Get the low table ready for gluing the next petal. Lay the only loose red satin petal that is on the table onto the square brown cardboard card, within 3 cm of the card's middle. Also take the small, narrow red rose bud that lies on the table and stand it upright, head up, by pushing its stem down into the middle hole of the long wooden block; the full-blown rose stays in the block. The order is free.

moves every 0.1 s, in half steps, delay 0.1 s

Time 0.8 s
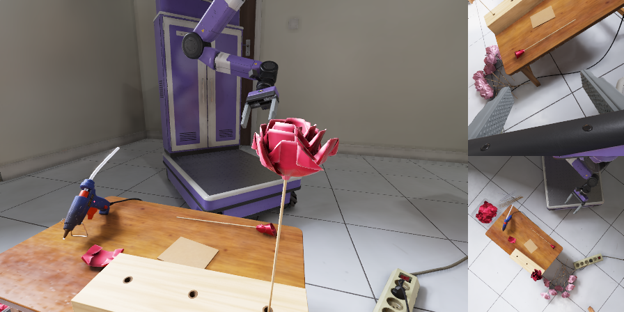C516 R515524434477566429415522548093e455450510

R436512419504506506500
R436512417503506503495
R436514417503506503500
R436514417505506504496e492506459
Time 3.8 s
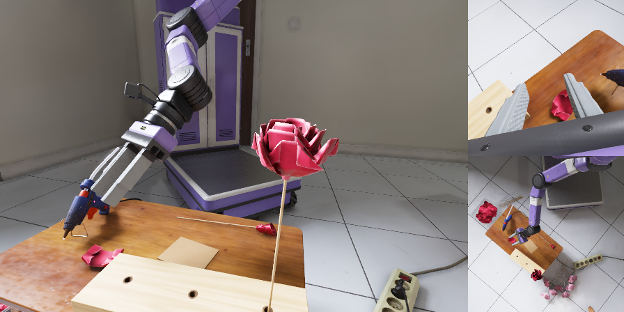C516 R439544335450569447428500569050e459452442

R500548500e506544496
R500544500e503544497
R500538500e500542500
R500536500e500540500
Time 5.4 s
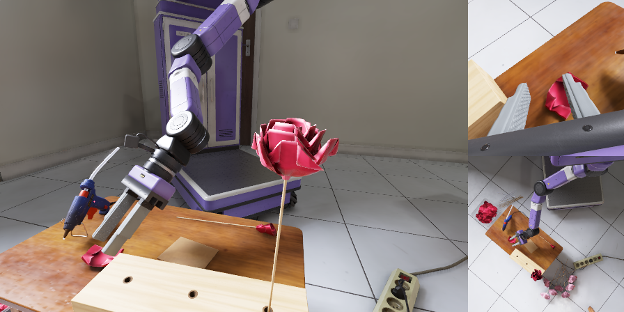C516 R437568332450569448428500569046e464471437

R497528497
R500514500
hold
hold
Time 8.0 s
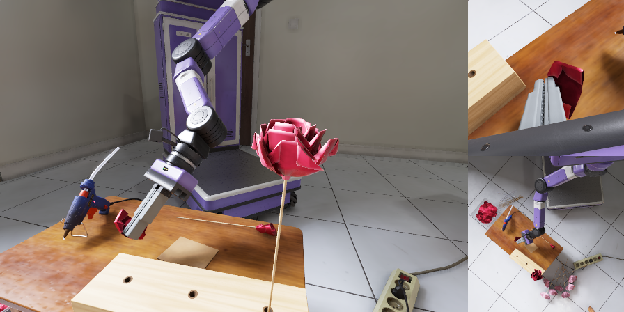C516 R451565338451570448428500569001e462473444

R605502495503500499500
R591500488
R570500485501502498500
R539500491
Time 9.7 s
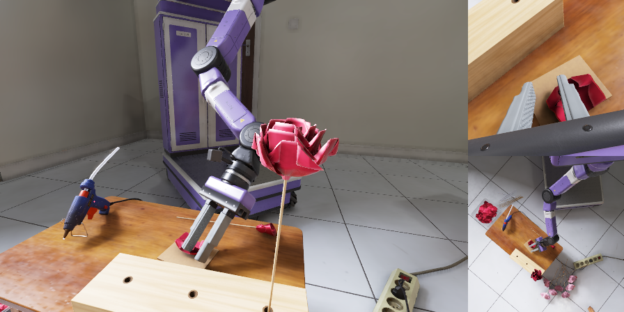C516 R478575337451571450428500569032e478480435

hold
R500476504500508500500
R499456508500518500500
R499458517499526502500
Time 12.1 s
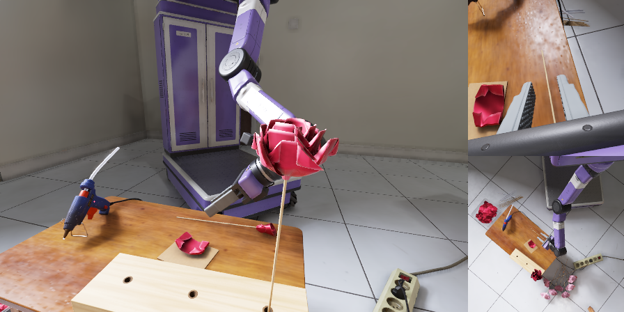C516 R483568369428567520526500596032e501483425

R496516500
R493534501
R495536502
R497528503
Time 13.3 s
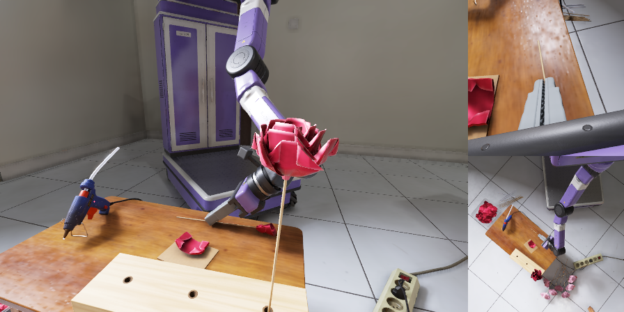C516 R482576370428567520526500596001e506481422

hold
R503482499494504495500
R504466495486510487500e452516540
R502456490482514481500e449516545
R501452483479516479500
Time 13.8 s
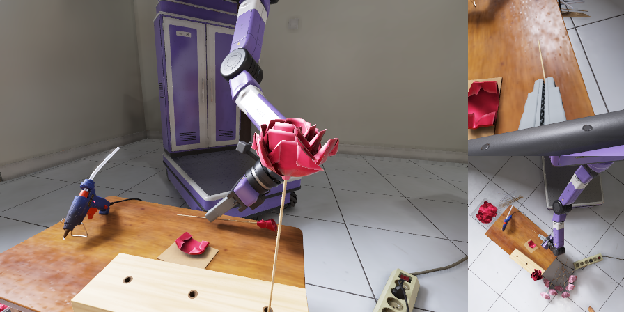C516 R482573369432571519530503595001e501483426

R501452478477518479500
R502454477479518479500
R504456476479516479500
R503454473477516479500
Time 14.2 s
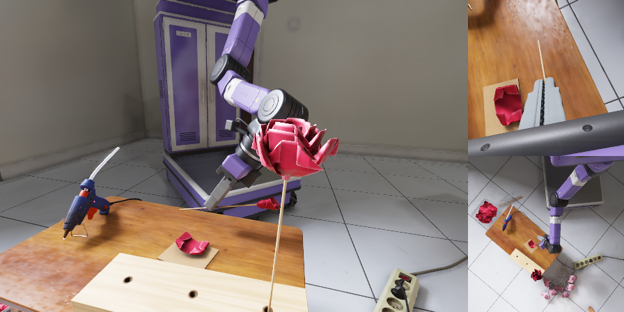C516 R483563364447584513543513589001e492485434

R503454473477518479500
R501454472477518479500
R503454473479516478500e492508518
R503454473479516478500e495508515
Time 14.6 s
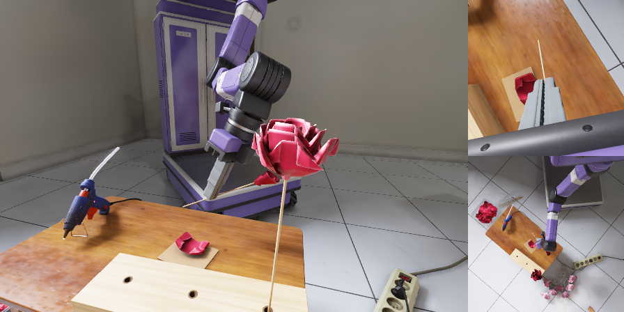C516 R484553358463593503557520580001e488486439

R503458469477518479500e494504513
R502460466477518479500e495500511
R501462463477516479500
R502464461477516479500e487498505
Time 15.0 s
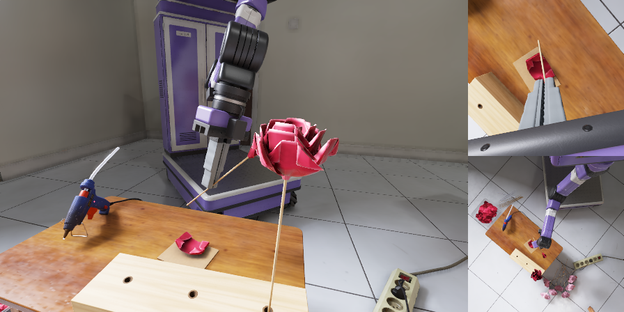C516 R484544352478597491570522568001e487487441

R502470457477516479500e479494504
R501472454477516479500e482494501
R502476451478516477500e485492500
R500480447478518477500e483492499
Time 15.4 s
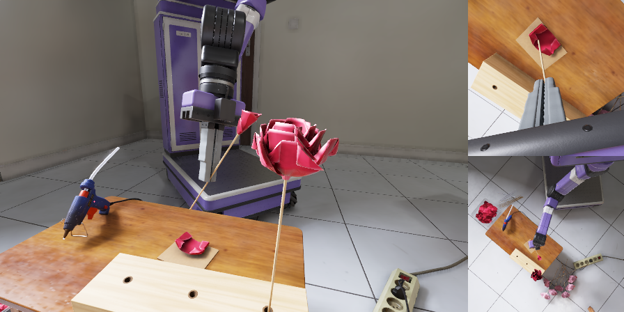C516 R485537342492597476581520555001e483486442

R497484444477518479500e487494499
R500490441477516479500e488492497
R501496435475516478500e485488493
R499500429475516478500e490488489
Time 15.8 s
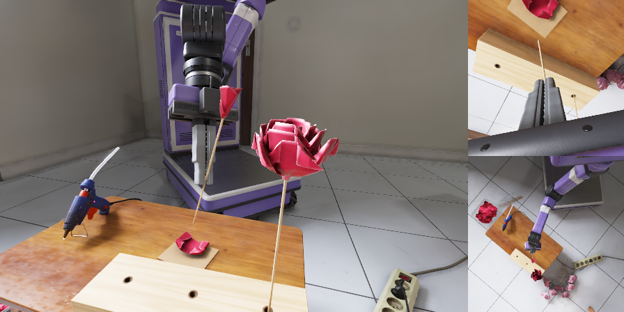C516 R485535330504592460590514541001e480484441

R499506425477516479500e488486482
R497508424477516479500e491484476
R496510437480514482500
R497506453484510486500
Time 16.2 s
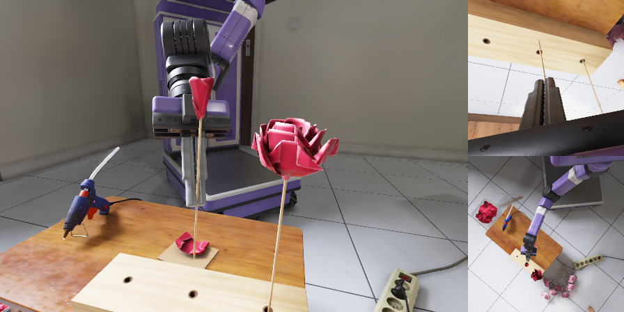C516 R484536313512582445596504528001e478480437

R498502475492506494500e497494492
Re496496500
R500498500
hold
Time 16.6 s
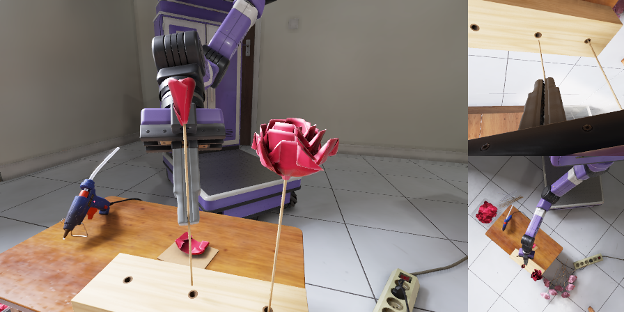C516 R483537307514577438597500522001e477479434

R502500501
R502502501498500499500
R502506501
R500510500
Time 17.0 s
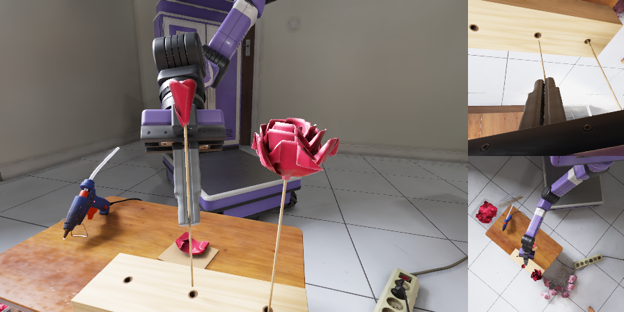C516 R484538307514577438597500522001e478479434

R500510500
R500508500
R500508500
R500508500
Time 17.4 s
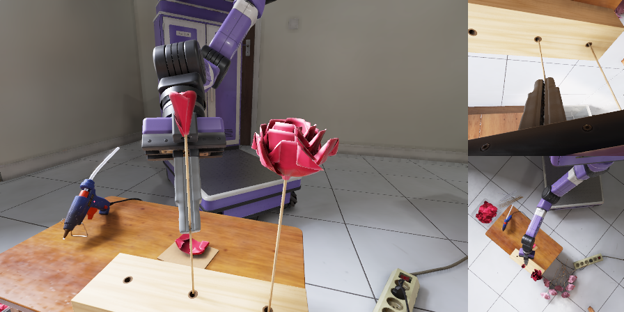C516 R484540307515577438597500522001e478479434

R499508502
hold
hold
R500498500
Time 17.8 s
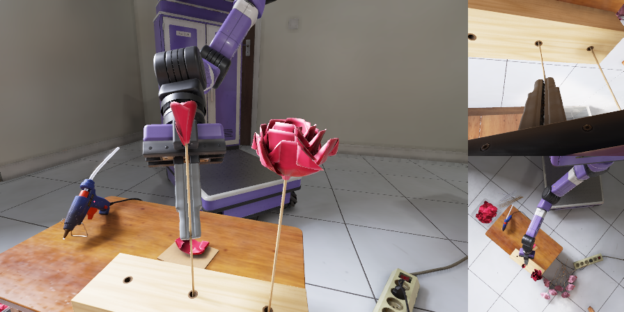C516 R484542307514577438597500522001e478479434

hold
hold
R500506500
R500522500
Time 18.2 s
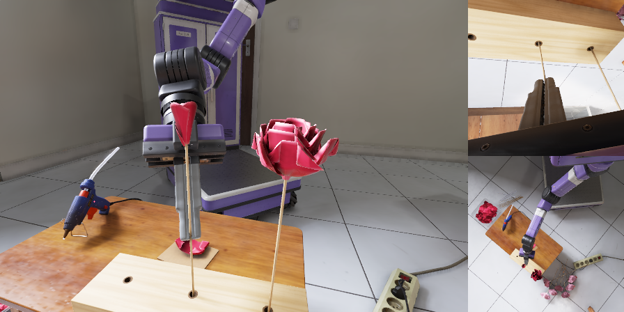C516 R484543307514577438597500522001e478479434

R502532501
R502532501
R500530500
R499526502
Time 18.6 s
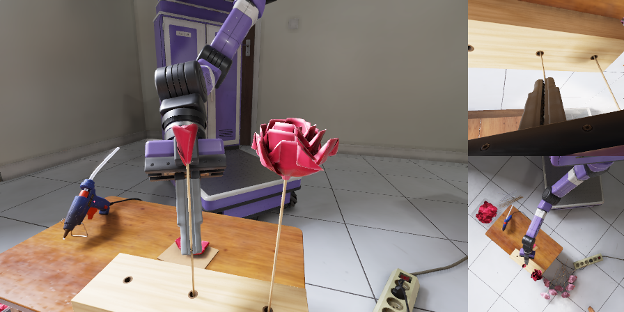C516 R484549307515577438597500522001e479479432

R499518502
R502508501500498500535
R502500501
hold
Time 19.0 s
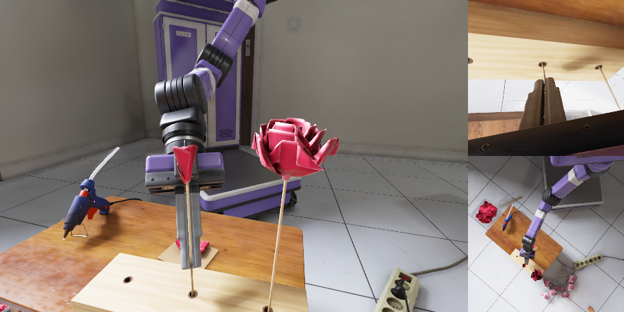C516 R484554307515577438597500523007e480478431

hold
R500498500
hold
hold
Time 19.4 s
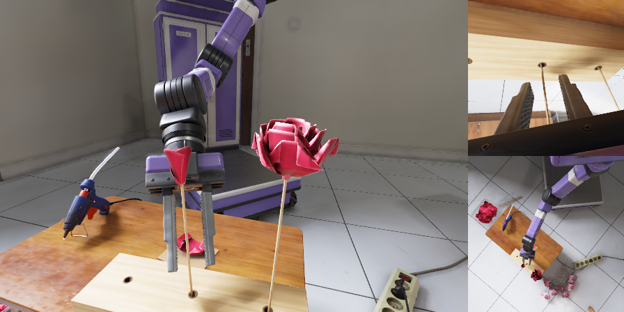C516 R484554307515577438597500523036e480478431

R495474520502502501511e499516528
R491450540502502501531e493528554
R487434549e491530564
R488432552500500500522e495526561
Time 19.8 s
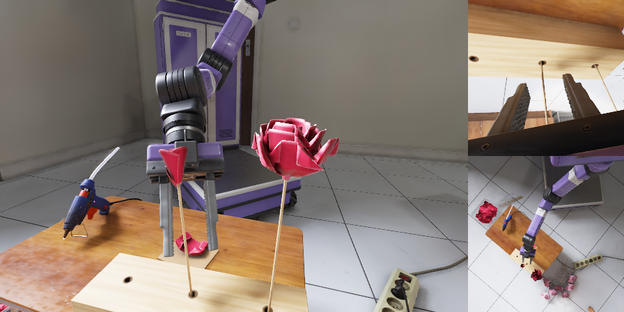C516 R483549311514577438597500522057e480482437

R490440548e498520549
R493452536e500514535
R495472520
hold
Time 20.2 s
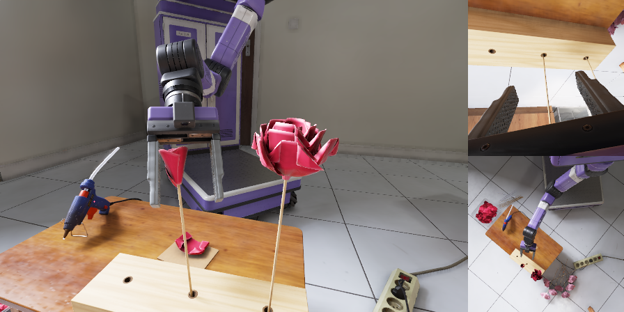C516 R480536321514577438598500522079e479486448

hold
hold
hold
hold
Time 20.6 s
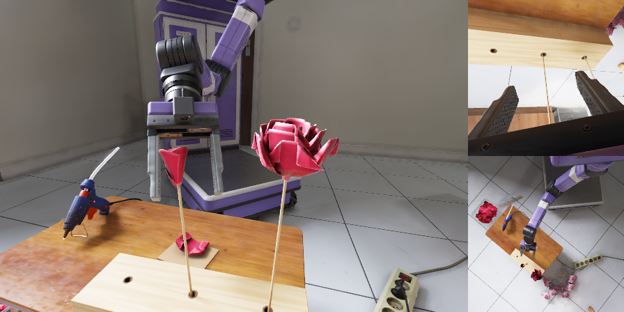C516 R480535321514577438597500522079e479487448

hold
hold
hold
hold
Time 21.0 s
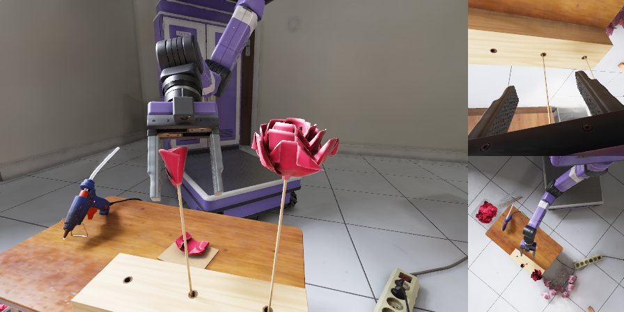C516 R480535321514577438597500522079e479487448

done
